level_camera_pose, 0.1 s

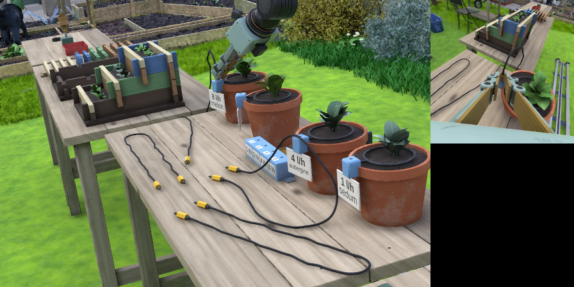R -44 505 2051, -53 64 56, 73 -1 69, 14. Base. Camera 686, -4 34 94, 99 12 0
R489626763447564556573499569014 B500500500

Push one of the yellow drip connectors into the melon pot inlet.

R489626763446563556572500569000
